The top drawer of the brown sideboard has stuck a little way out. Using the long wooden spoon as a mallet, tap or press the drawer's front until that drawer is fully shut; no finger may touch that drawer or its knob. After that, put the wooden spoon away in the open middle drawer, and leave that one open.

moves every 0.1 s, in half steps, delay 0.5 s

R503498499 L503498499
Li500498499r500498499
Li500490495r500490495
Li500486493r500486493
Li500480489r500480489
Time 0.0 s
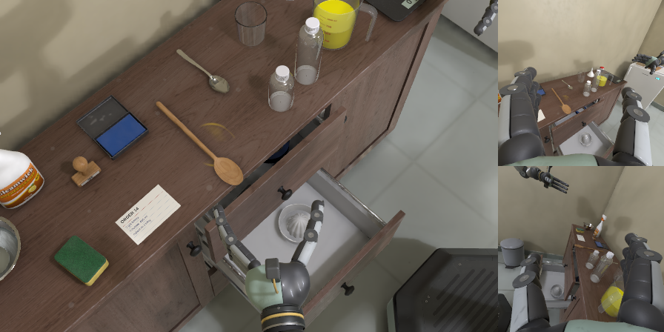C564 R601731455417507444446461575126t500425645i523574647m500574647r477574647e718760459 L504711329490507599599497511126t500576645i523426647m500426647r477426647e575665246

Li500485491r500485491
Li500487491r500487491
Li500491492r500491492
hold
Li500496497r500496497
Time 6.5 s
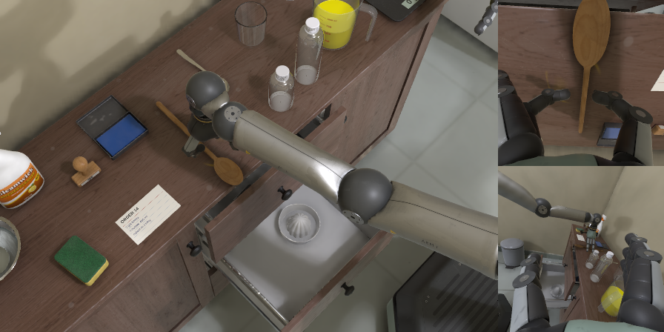C564 R601731455417507444446461575126t500425645i523574647m500574647r477574647e718760459 L472797407496600507427502432030t500525629i523397629m500477630r477397629e548744351

hold
hold
L506496494
hold
hold
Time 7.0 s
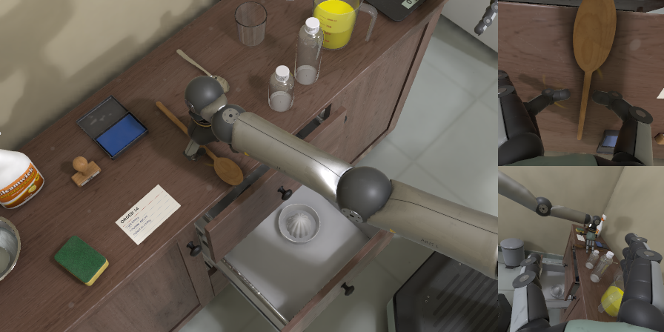C564 R601731455417507444446461575126t500425645i523574647m500574647r477574647e718760459 L471800407497600507428503431030t500525629i523397629m500477630r477397629e547742351

hold
L502498497
L503502495
L502506494
L500508493
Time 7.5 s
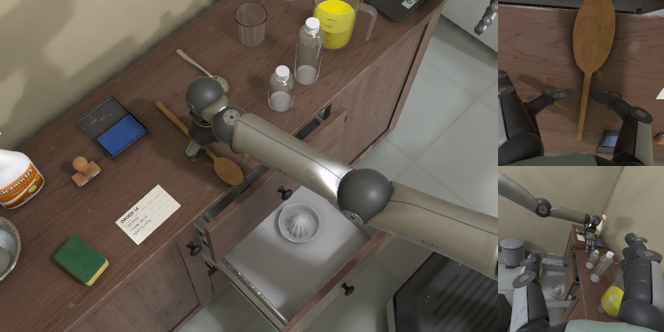C564 R601731455417507444446461575126t500425645i523574647m500574647r477574647e718760459 L472799407497600507428503431030t500525629i523397629m500477630r477397629e547744350

L500506493
L502506494
L502508494
L500508493501502498500
L500508493
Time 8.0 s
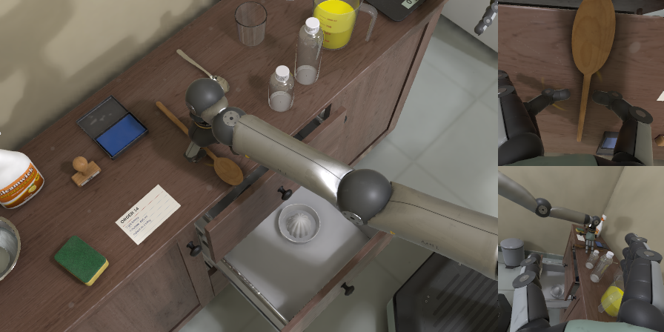C564 R601731455417507444446461575126t500425645i523574647m500574647r477574647e718760459 L472801407497600507428503431030t500525629i523397629m500477630r477397629e547744350

L501506496
L504508498
L505510496
L505510496
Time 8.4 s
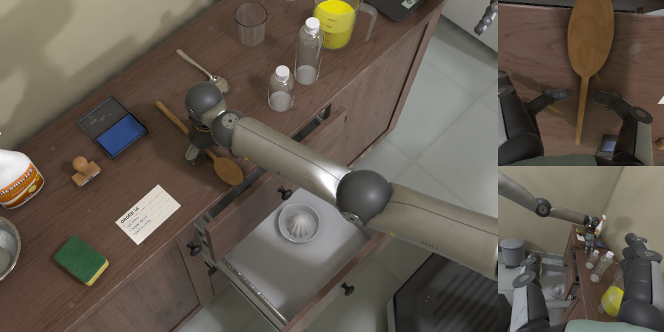C564 R601731455417507444446461575126t500425645i523574647m500574647r477574647e718760459 L471803406497600507428503431030t500525629i523397629m500477630r477397629e547744350

L505496496
hold
L504498498
hold
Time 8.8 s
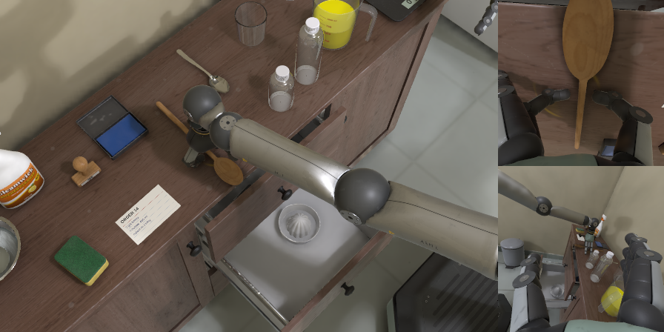C564 R601731455417507444446461575126t500425645i523574647m500574647r477574647e718760459 L471805406498600508427504432030t500525629i523397629m500477630r477397629e546742350

hold
hold
Lt500499500m500501500
Lt500496500m500505500
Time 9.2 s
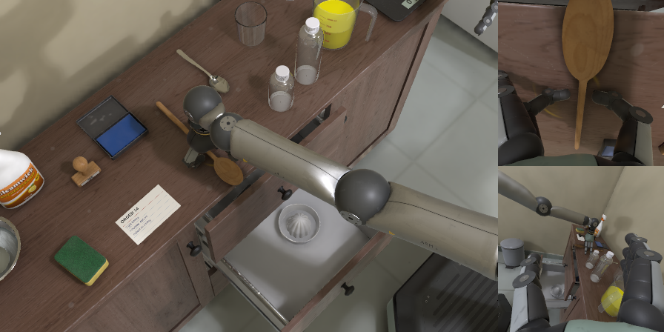C564 R601731455417507444446461575126t500425645i523574647m500574647r477574647e718760459 L471805406498600508427504432030t500525629i523397629m500477630r477397629e546742350

Lt500495500
Lm500505500
Lt500496500m500505500
Lm500505500
Lt500497500m500505500
Lt500497500m500505500
Lt500496500m500505500
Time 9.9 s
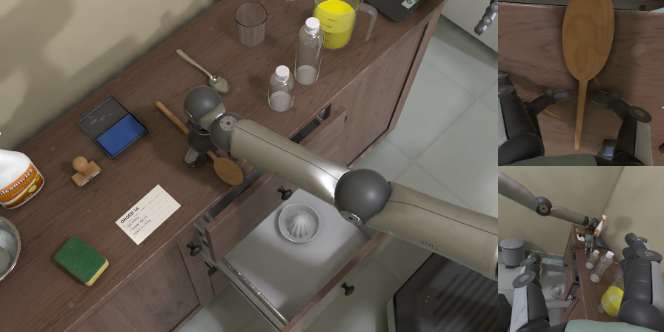C564 R601731455417507444446461575126t500425645i523574647m500574647r477574647e718760459 L471805406498600508427504432024t500522629i523397629m500481630r477397629e546742350

Lt500496500m500505500
Lt500496500m500505500
Lt500499499m500503499
Lt500494496i500502502m500511493r500502502
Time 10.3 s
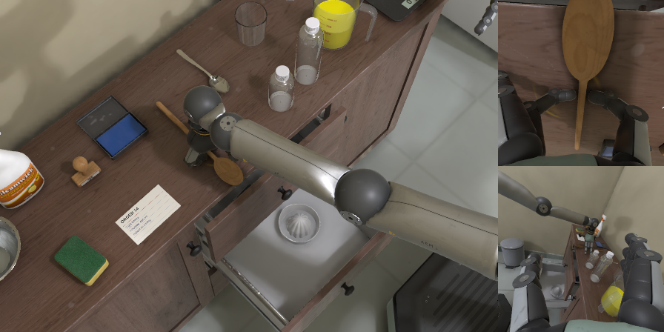C564 R601731455417507444446461575126t500425645i523574647m500574647r477574647e718760459 L471805406498600508427504432015t500519629i523397629m500486631r477397629e546742350

Lt500489492i500506505m500518486r500506505
Lt500487491i500507506m500520484r500507506
Lt500486492i500507506m500520486r500507506
Li500506505r500506505
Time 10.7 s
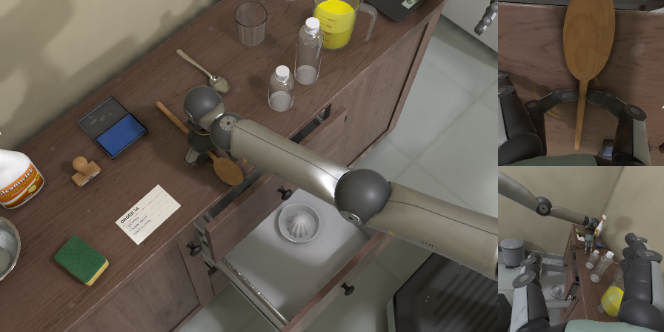C564 R601731455417507444446461575126t500425645i523574647m500574647r477574647e718760459 L471805406498600508427504432008t500516630i523397629m500490631r477397629e546742350

Li500507505r500507505
Li500507505
hold
Li500507504r500504503
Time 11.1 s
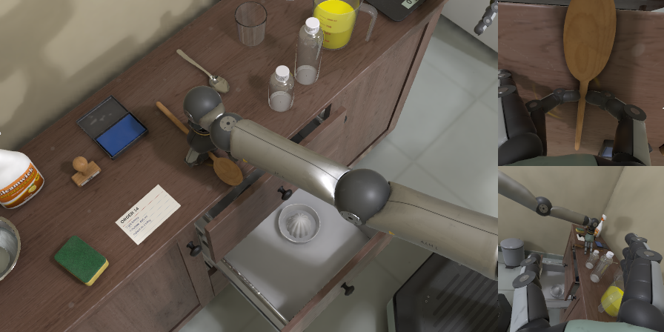C564 R601731455417507444446461575126t500425645i523574647m500574647r477574647e718760459 L471805406498600508427504432005t500514628i523402633m500492629r477402633e546742350

L502498497
L502490497
L502478497i500507504r500501501
L502456494501498506500i500507504
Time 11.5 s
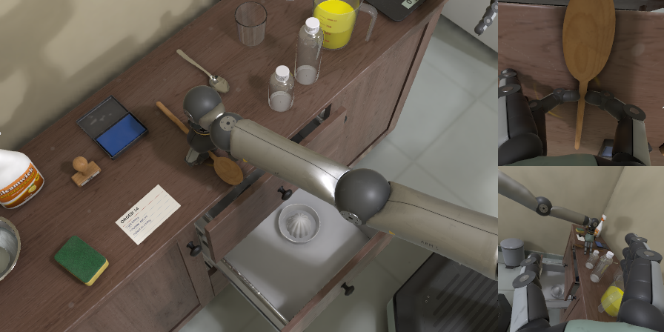C564 R601731455417507444446461575126t500425645i523574647m500574647r477574647e718760459 L471805406498600508427504432004t500514628i523406636m500492629r477409639e546742350

L503436492503494507500i500507504
L501434484508486513500i500507504
L498442477514478519500i500507503
L499460473516472520500
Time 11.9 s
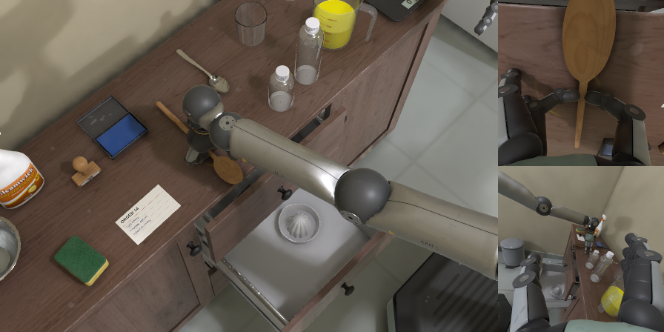C564 R601731455417507444446461575126t500425645i523574647m500574647r477574647e718760459 L471804406498600508427504432004t500514628i523411639m500492629r477412641e546742350

L500470471518470519500
L503480471517472518500
L503484471517472518500
L504486472520470518500
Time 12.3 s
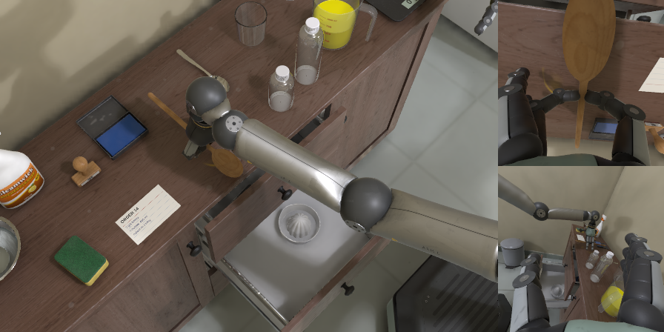C564 R601731455417507444446461575126t500425645i523574647m500574647r477574647e718760459 L470791404490599512432502426004t500514628i523419644m500492629r477412641e549749349

L506490468519470515500
L509490468519470515500
L513490466519470515500
L516494465518468512500
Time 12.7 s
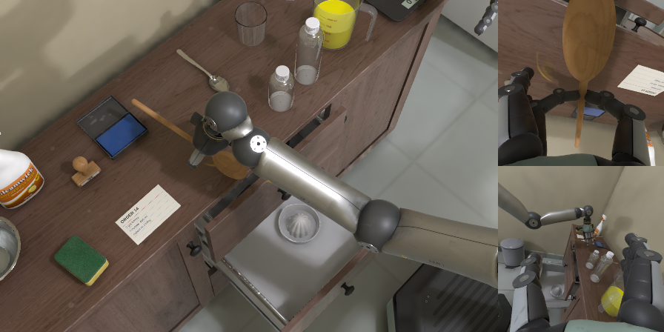C564 R601731455417507444446461575126t500425645i523574647m500574647r477574647e718760459 L470785398472594521449504414004t500514628i523423645m500492629r477412641e557764345

L517496463518468509500
L520498463519468508500
L522498462519468508500
L525500462518466505500
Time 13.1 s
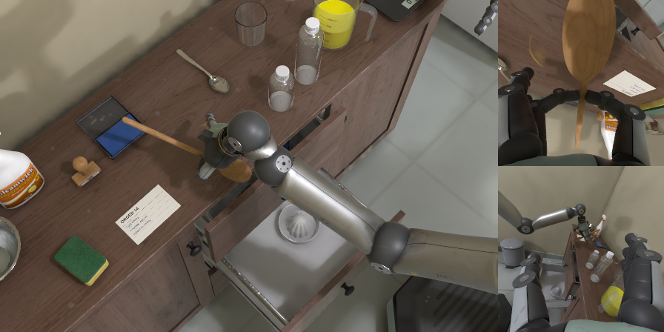C564 R601731455417507444446461575126t500425645i523574647m500574647r477574647e718760459 L471783392456586526469512406004t500514628i523423645m500492629r477412641e563776338

L526502460518466505500
L527506463518466505500
L527508463518466502500
L528510461519466500500
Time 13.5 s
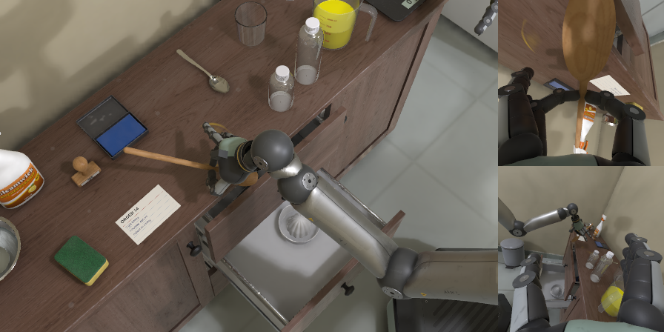C564 R601731455417507444446461575126t500425645i523574647m500574647r477574647e718760459 L474782384444579525492525404004t500514628i523423645m500492629r477412641e569784328

L529512464519466500500
L527516465519468500500
L526518464520468499500
L526520464518466498500
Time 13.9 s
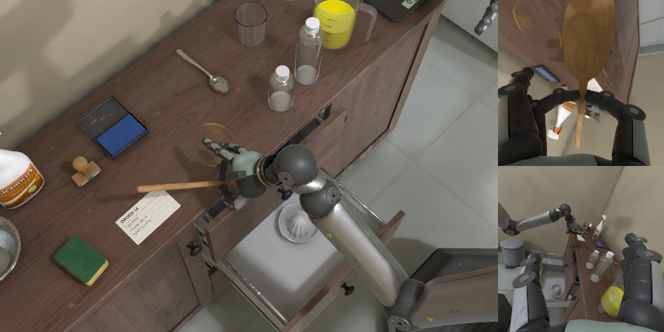C564 R601731455417507444446461575126t500425645i523574647m500574647r477574647e718760459 L480783376435574520515538409004t500514628i523423645m500492629r477412641e573789313

L526522467518466498500
L525524469519468496500
L524524470519468496500
L523526472519466496500
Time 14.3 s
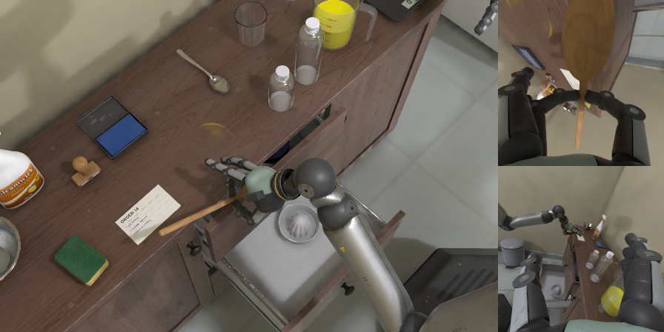C564 R601731455417507444446461575126t500425645i523574647m500574647r477574647e718760459 L485786368431571514536551422004t500514628i523423645m500492629r477412641e572789298

L521526471519466496500e480474468
L522528474519468493500e485480478
L523528477519466493500e491484485
L521528478517466492500e494490491
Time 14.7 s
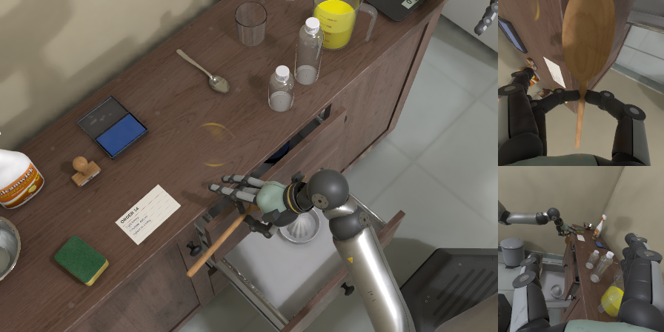C564 R601731455417507444446461575126t500425645i523574647m500574647r477574647e718760459 L491791361430571507555560441004t500514628i523423645m500492629r477412641e570785284

L521528478518468490500e496496495
L520530480518468490500e499502502
L521528483517468489500e502504504
L520526484515466488500e503506509
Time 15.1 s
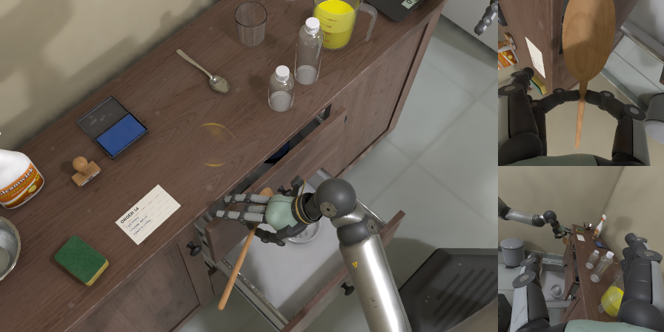C564 R601731455417507444446461575126t500425645i523574647m500574647r477574647e718760459 L495798355432573500569564467004t500514628i523423645m500492629r477412641e566779277

L519526486516466487500e506510513
L519526489514468485500e506512516
L519526489513468484500e507514519
L518526490513466484500e505514522
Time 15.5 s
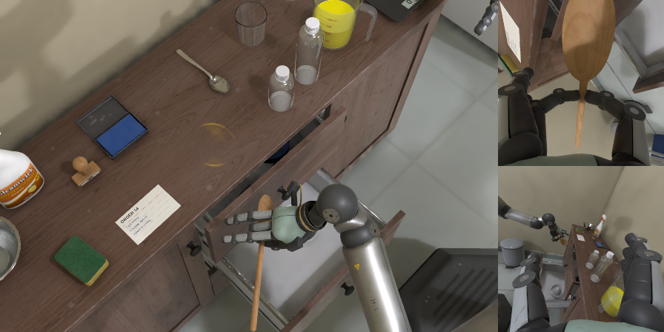C564 R601731455417507444446461575126t500425645i523574647m500574647r477574647e718760459 L500805351437578495578562493004t500514628i523423645m500492629r477412641e566778274

L517526492511466483500e504514524
L515522495508468484500e503512528
L514524497508466484500
L511524502507466483500
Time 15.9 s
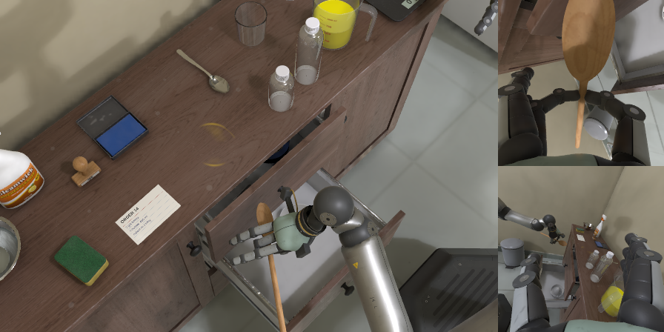C564 R601731455417507444446461575126t500425645i523574647m500574647r477574647e718760459 L504811348448585490582553520004t500514628i523423645m500492629r477412641e567780276

L508522505507468483500
L501518510504472486500
L494514513503478488500
L490508515501486491500
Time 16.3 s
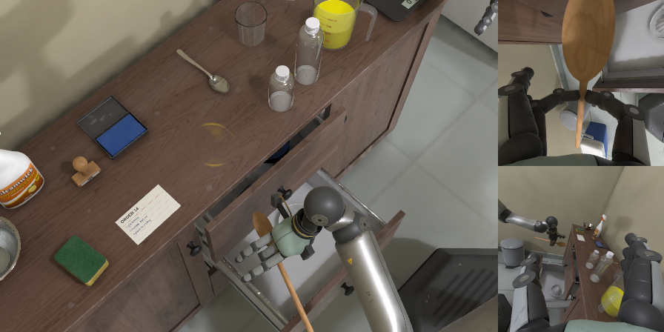C564 R601731455417507444446461575126t500425645i523574647m500574647r477574647e718760460 L508817347462591485580540545004t500514628i523423645m500492629r477412641e568783281

L490504515
L493500510500498500500
hold
hold
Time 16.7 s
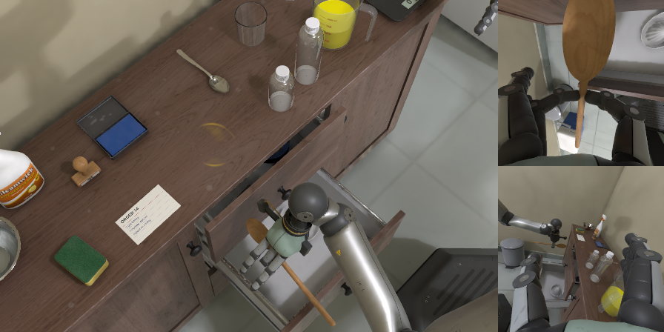C564 R601731455417507444446461575126t500425645i523574647m500574647r477574647e718760459 L509822348477596482571529564004t500514628i523423645m500492629r477412641e568785288

hold
hold
hold
L498500499
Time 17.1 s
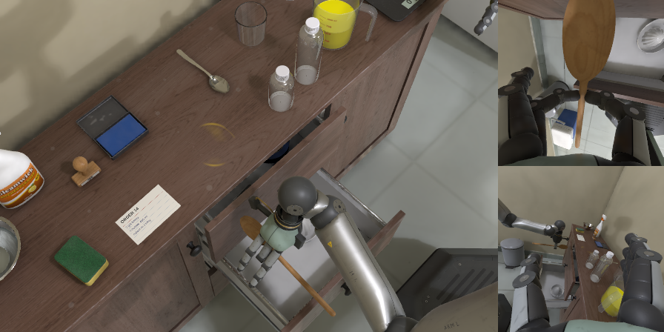C564 R601731455417507444446461575126t500425645i523574647m500574647r477574647e718760459 L507823351481596481569527567004t500514628i523423645m500492629r477412641e567785294

hold
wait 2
L499498502
L495498504
L494498506
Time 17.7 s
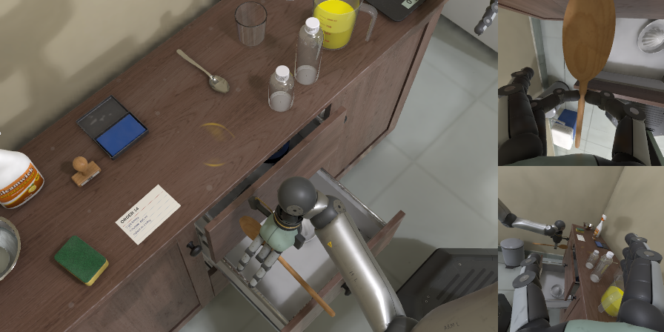C564 R601731455417507444446461575126t500425645i523574647m500574647r477574647e718760459 L506823351481596481569527567004t500514628i523423645m500492629r477412641e567785294

L494498506
L494498506
L493498507
L493498507
L494498506
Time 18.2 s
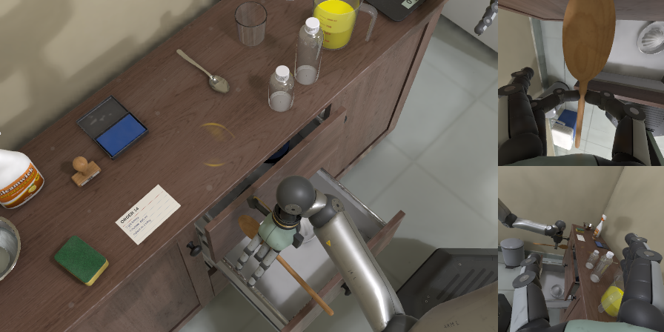C564 R601731455417507444446461575126t500425645i523574647m500574647r477574647e718760459 L506823352481596481569527567004t500514628i523423645m500492629r477412641e567785295

L493498507
L492496509
L491496511
L487496513
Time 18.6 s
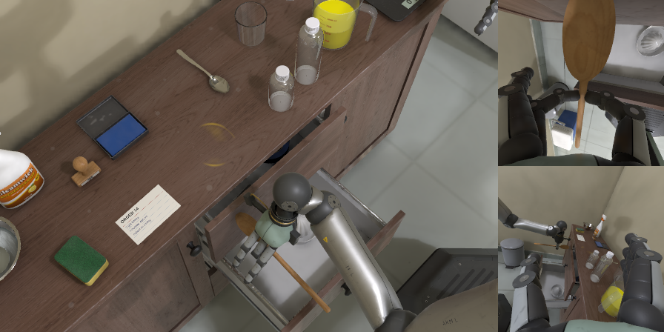C564 R601731455417507444446461575126t500425645i523574647m500574647r477574647e718760459 L504823354481596482569527567004t500514628i523423645m500492629r477412641e566785298

L487496513
L488494514
L490494512
L488494511
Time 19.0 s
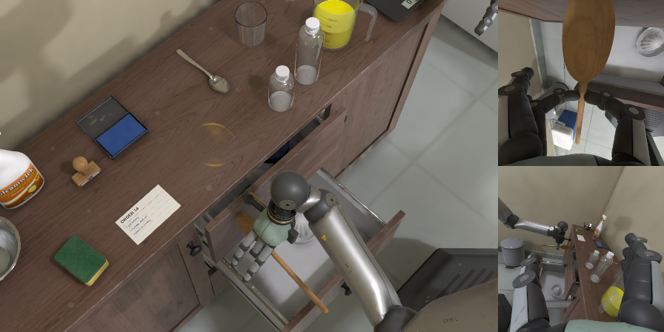C564 R601731455417507444446461575126t500425645i523574647m500574647r477574647e718760459 L503823354481596481569527567004t500513628i523423645m500492630r477412641e566785299

L488494511
L487494513
L488496511
L488496511
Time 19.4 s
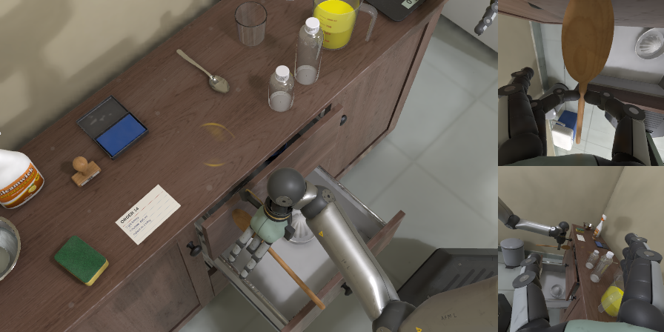C564 R601731455417507444446461575126t500425645i523574647m500574647r477574647e718760459 L501823357481596481569527567004t500513628i523423645m500492630r477412641e565785302

L490494512m500521484
L488494514
L487496513
L488494511
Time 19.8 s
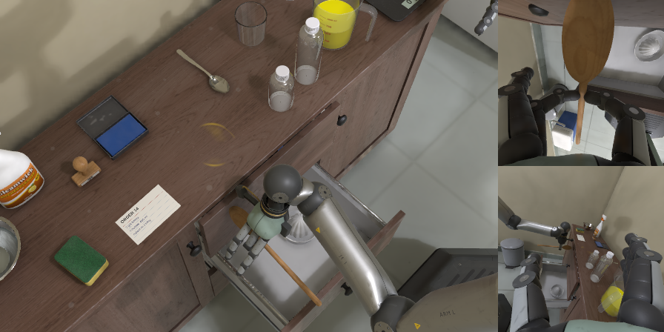C564 R601731455417507444446461575126t500425645i523574647m500574647r477574647e718760459 L500823358481596481569527567004t500513628i523423645m500492630r477412641e565784304

L488494511
L488494511
L490494512
L490494512
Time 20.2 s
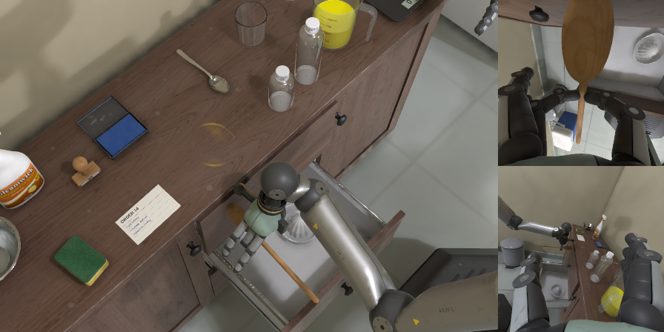C564 R601731455417507444446461575126t500425645i523574647m500574647r477574647e718760459 L498824360481596481569527567004t500513628i523423645m500492630r477412641e564784307

L490496512
L488496511
L488494511
L488494511
